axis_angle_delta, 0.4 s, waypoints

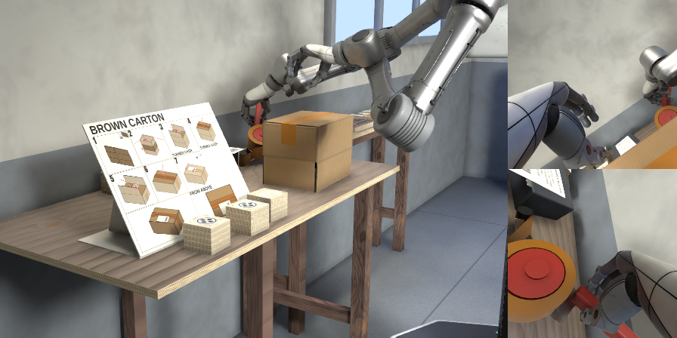R 749 -371 124, 10 -46 -88, 95 31 -6, 18, tips 15 31 135, 26 66 134, 6 63 135, -11 59 130. L 543 -23 308, 55 -26 -80, -73 33 -60, 40, tips 14 -23 134, 25 -79 135, 6 -78 135, -11 -80 131. Base. Camera 287 1773 485, 21 -95 -24, -98 -21 0

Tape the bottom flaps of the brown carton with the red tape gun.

right position: 0.3 -3.0 -5.2; rotation: 0.98 0.21 -0.04 16.1; gripper: 0.3; thumb: 0.2 3.0 -1.1; index: -0.4 -2.0 -0.8; middle: 0.0 -0.3 -0.1; ring: 0.0 -0.2 -0.1
left position: 0.0 0.0 0.0; rotation: -0.99 0.05 0.15 0.1; gripper: 4.0; thumb: 0.0 0.0 0.0; index: 0.0 0.0 0.0; middle: 0.0 0.0 0.0
base: 0.0 0.0 0.0
